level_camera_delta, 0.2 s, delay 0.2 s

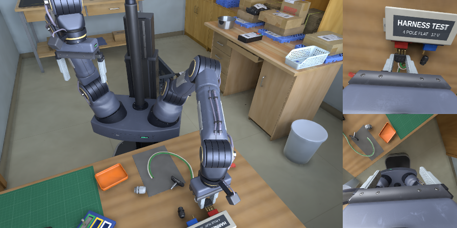R -269 359 630, 0 100 0, -100 0 10, 110. L 117 658 381, 0 100 0, -91 0 -41, 31. Base. Camera 697, 1 63 78, 100 -1 0

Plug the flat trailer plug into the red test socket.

R500500500500500500500 L502499496500500500470 B500500500
